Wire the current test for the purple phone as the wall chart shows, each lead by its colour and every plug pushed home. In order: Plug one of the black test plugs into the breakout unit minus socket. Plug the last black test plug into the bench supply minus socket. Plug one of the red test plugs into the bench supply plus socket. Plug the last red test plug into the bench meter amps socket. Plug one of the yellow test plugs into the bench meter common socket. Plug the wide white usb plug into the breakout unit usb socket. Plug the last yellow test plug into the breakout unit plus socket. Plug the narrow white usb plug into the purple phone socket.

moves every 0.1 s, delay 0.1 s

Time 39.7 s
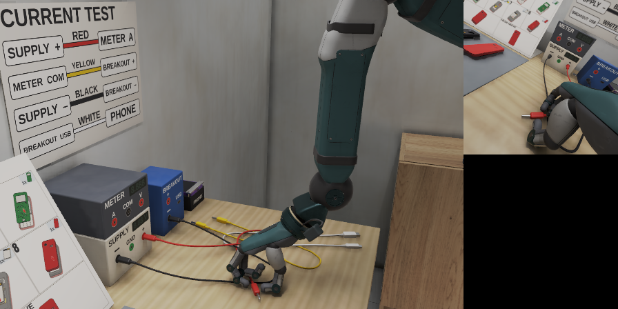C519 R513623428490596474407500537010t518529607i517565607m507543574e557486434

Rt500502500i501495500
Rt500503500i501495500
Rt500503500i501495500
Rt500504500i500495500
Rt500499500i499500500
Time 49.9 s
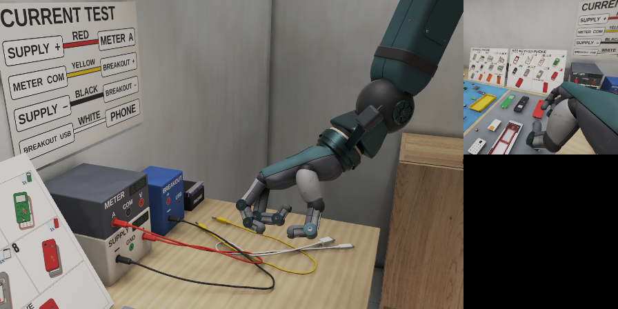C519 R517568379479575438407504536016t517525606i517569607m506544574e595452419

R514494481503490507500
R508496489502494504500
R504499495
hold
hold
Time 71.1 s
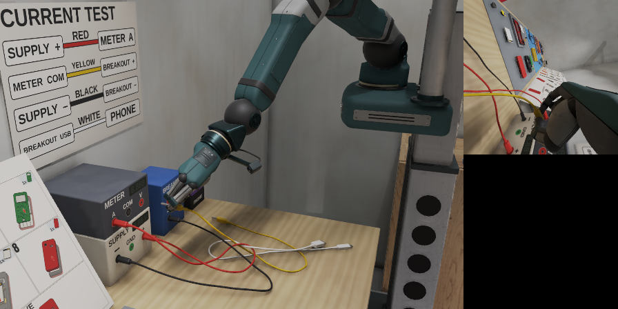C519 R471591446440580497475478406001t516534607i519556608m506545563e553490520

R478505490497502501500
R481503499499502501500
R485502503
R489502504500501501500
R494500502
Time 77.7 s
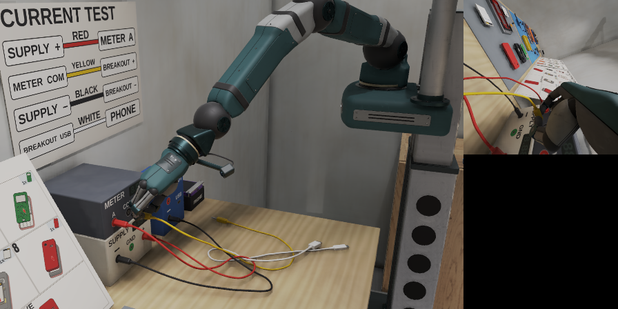C519 R459593444450587499462477411001t519534607i519555608m506545563e547502519

R500500500502499500500
R500500499506497499500
R500499499509496498500
R501499499509495498500
R501499500508496497500
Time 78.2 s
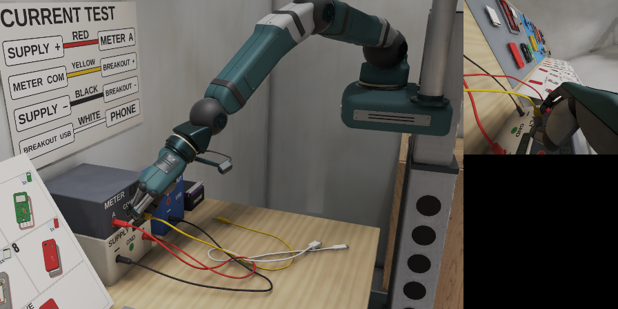C519 R459593444452587505466487407001t519534607i519555608m506545563e547503518

R499499500506498497500
R498499501503499498500
R497500501502500499500
R497500501500500500500
R497500502499501501500
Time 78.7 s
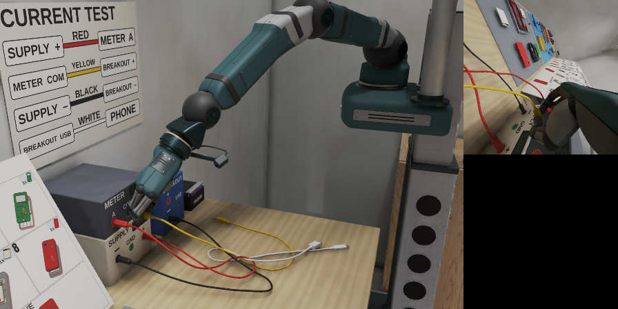C519 R458593444454588511468495405001t519534607i519555608m506545563e547505518

R496500502
R496499502501500499500
R496499502503500498500
R495500502
R495500502502500499500
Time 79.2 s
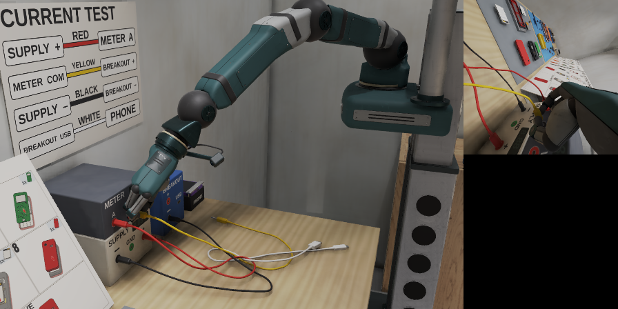C519 R456593445456589513468497405001t519534607i519555608m506545563e546507518

R495500502t501518489
R494500502501500500500
R495500502501500500500
R494500502501500500500
R493500503501500500500
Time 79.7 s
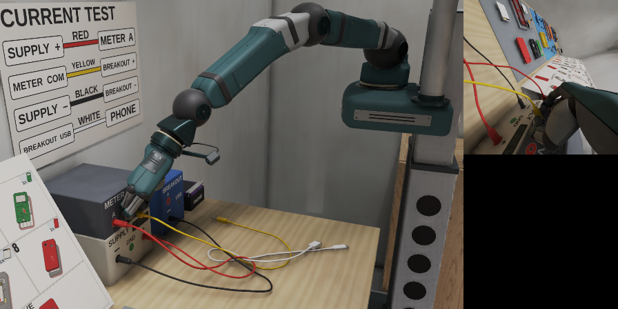C519 R454593445456589515468500405001t520534606i519555608m506545563e545510518

R492500503501500499500
R492500503
R493500503
R493501503500501500500
R493501503
R498501501 B500500500
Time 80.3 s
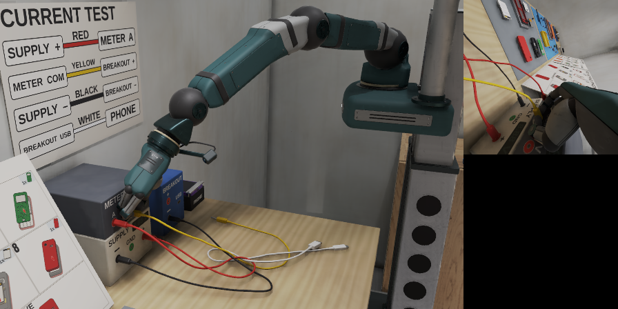C519 R453593446456588516469502405001t521534606i519555608m506545563e544512518

R498501501499501500500
hold
hold
R498501501500501499500
hold
R498500501t500511494i502489493
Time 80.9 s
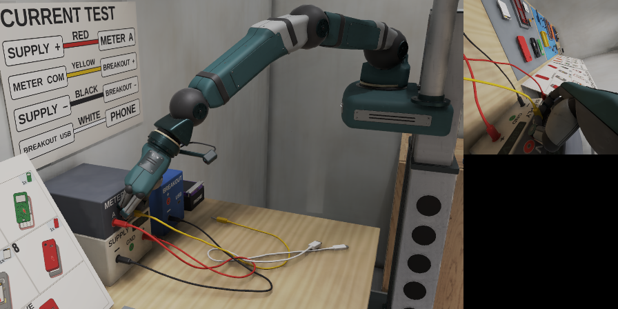C519 R453593446456588516469502405001t520534606i519555608m506545563e544511518

R500499501t500502499i500498499
R501498501499501500500t500498500i500502500
R502496501t500496500i500504500
R504493500t500493501i500508500m500499502
R509488499500500499500t499497500i500508499m500501504
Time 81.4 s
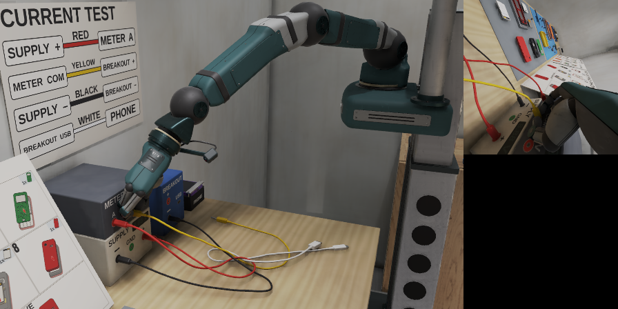C519 R454592446456589515468501405006t520531606i518559608m506545563e545509519

R517487498499499499500t498500500i499505499m500498508
R529492502i499501500m500498508
R541497507499498500500m500499506
R550501512499497500500i500499500m500500503
R556503513499497499500m500500502
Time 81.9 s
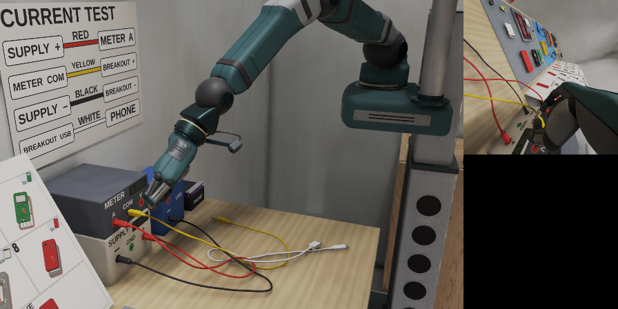C519 R469588447456589512471499404009t518530607i518565608m506543573e551495519

R558503514498497499500
R560502514498496499500
R560501514499496499500
R560501513499495499500
R560501513499495499500
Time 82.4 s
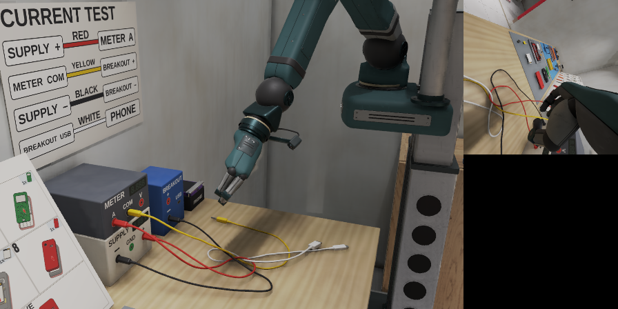C519 R501589455456590506478496402009t518530607i518564608m506543574e564475523

R560502513499495498500
R560506513499494498500t499500500
R558510512499493499500
R554513511499493499500
R548514510499494499500t500499500
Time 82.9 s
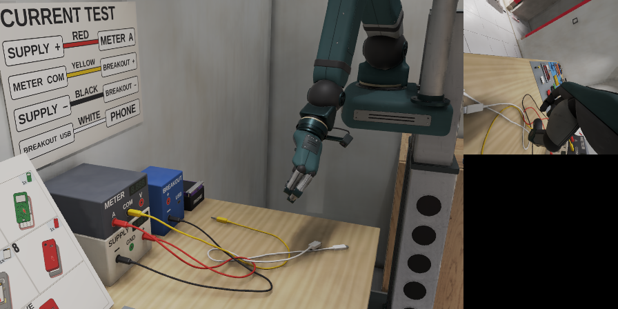C519 R533592462457590498490493401009t517530607i518564608m506543574e576466524

R543514509499494499500
R536516507499495499500t500498500i500501500
R525520505499497499500t500499500
R514522502500498499500t500498500i500502500
R506520501t500499500
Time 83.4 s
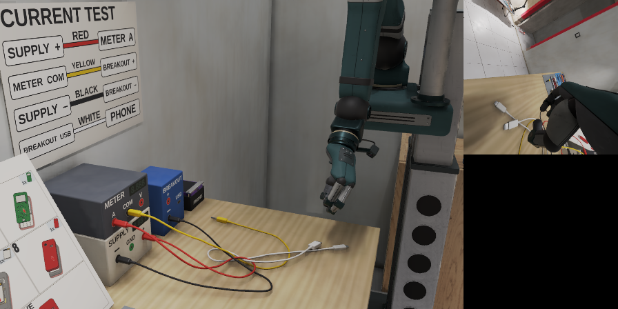C519 R552602466458591493498491400011t517529606i518565608m506543574e581468518

R503515500
hold
hold
R500500500
R500500500
Rt502501500i499502501
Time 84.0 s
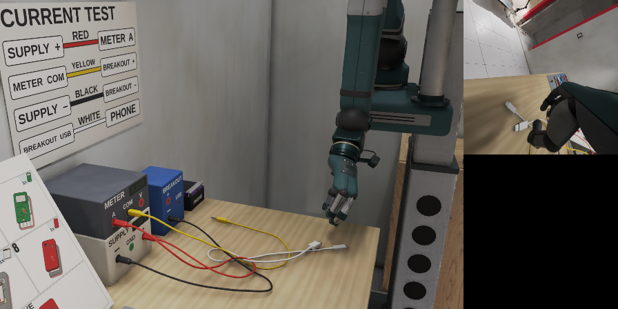C519 R553607466459591493499491400012t517528606i518566608m506543574e579473514

Rt520511503i499515508m500500511
Rt540529497i500541509m498520540
Rt545546485i505562496m497570548
Rt528555471i507558482m498602519
Rt499552468i509534481m500584491
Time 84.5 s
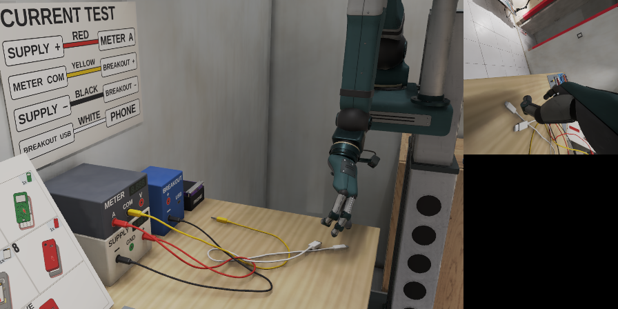C519 R553607465459591493499491400026t564561601i519620614m503585625e579473514

Rt490532478
Rt491513490i503503497
Rt496497504i496485514m500487509
Rt495483512i491453528m500441517
Rt486468514i492422526m501406490
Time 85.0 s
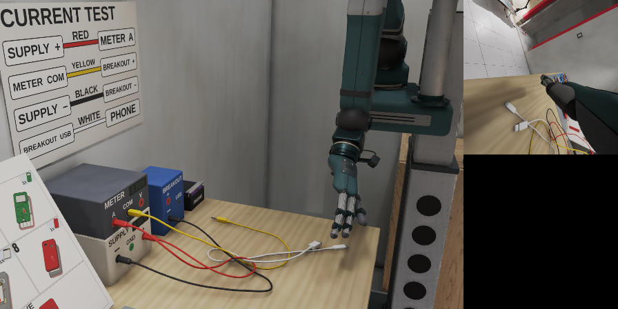C519 R553607465459591493499491400021t558600577i523633607m504638615e579473514

Rt475458506i496428512m502418456
Rt470459497m503457452
Rt477472493i500483497
Rt488487495i500495499m500499492
Rt496496498i500497499m500500497
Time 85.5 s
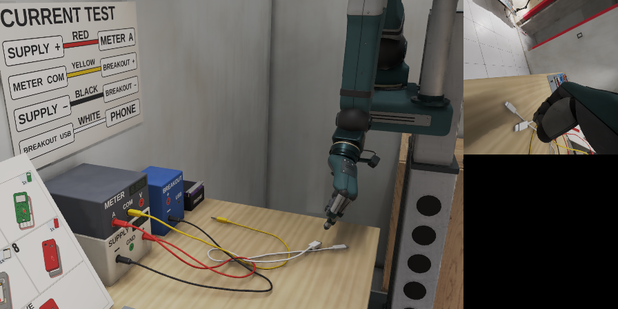C519 R553607465459591493499491400000t525548583i517554626m506544576e579473514

R500504500t498497498i500495499
R501513500499499501500i500495499
R501520500
R500520500
R500516501
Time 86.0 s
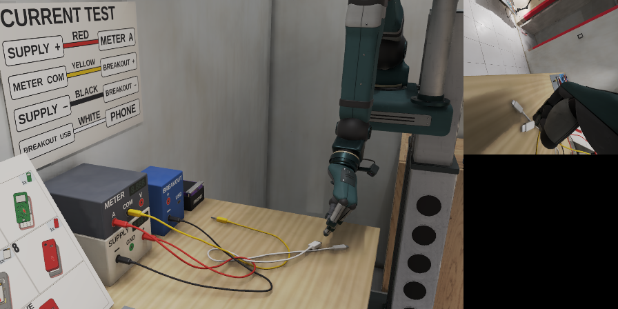C519 R553613465458590492500491400000t522544580i517547624m506544574e578478510

R501512500
R501509500
R500507500
R500505500
hold
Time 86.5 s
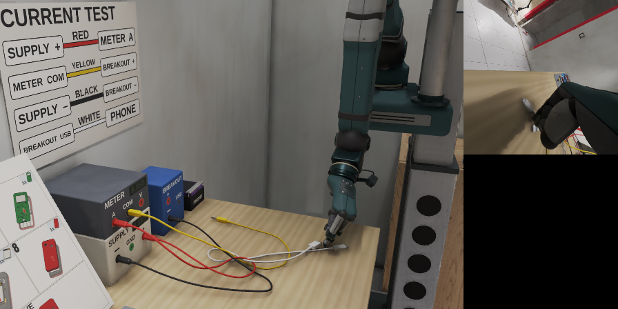C519 R553619465458590492500491400000t522544580i517546624m506544574e576484507

R500500501
R499500502
R497500504500501500500
R495500506
R494500507500502500500
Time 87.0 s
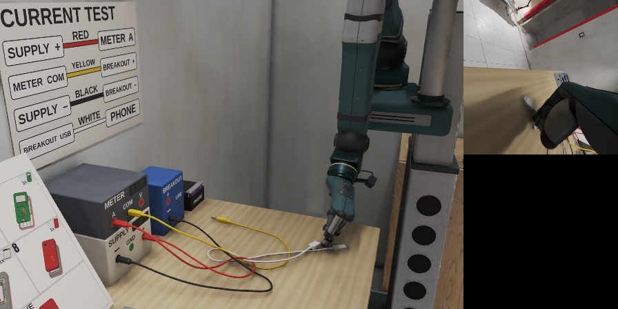C519 R552619466458590492499491400000t522544580i517546624m506544574e575485507

R492500508500503500500
R489500508500503500500
R488500507500503500500
R488500506500503500500
R488500505500503500500
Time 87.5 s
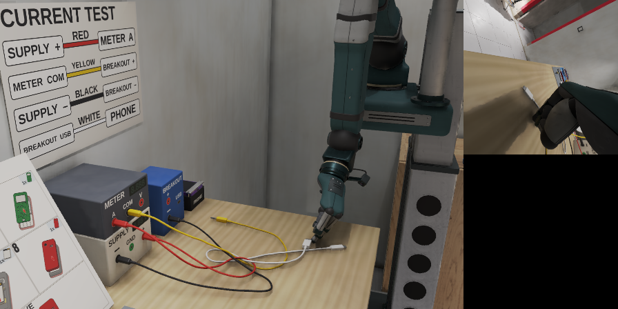C519 R547619470457590494493491401000t522544580i517546624m506544574e572485508

R489500504500503500500
R490500502
R492500501500501500500i500502501
R494500500500501500500
R496500500i500503501
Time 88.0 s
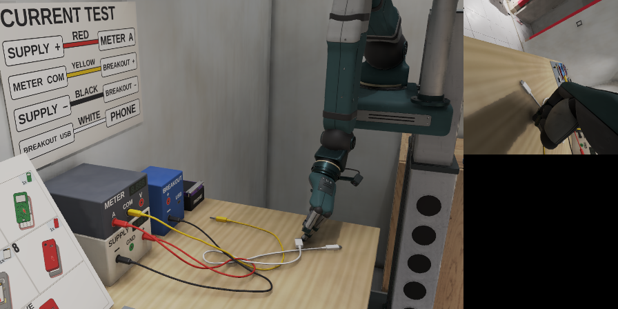C519 R542619472457590496489491401000t522544580i517547624m506544574e569485510

hold
R499499501i499502501
R500495501
R501490500
R502484500i500499500
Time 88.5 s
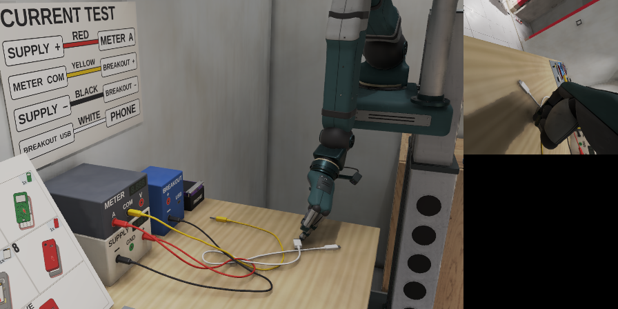C519 R542618472457590496489491401000t521544580i517548625m506544574e569484511

R501480500
R500475500
R500476500
R500487501
hold
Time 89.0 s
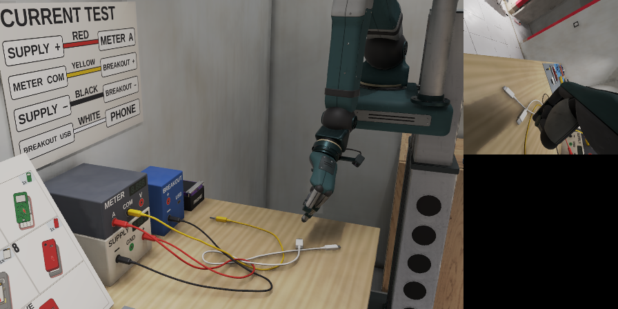C519 R542606472457590496489491401000t521544580i517548624m506544574e573474517

R500500500
hold
R500499500
hold
Rt499501505i499506502
Rt498495525i498524505
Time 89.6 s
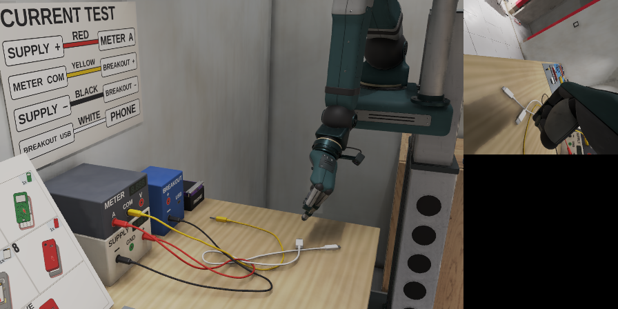C519 R542606472457590496489491401000t521544580i517548624m506544574e573473517

Rt496473542i498543503
Rt495449536i499548497
Rt496452519i500536495
Rt498468502
Rt499487497
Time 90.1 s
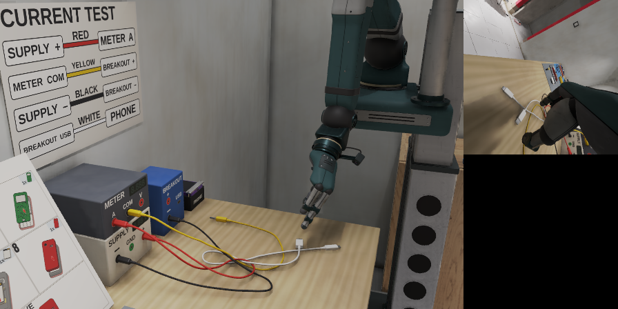C519 R542606472457590496489491401054t516501625i515597626m506544574e573473517

hold
Rt500503500i500496501
R499500499497506494500t500508502i500495502
R497501497493515487500t500507501i500499500
R495501497491519483500t500505501i500494501
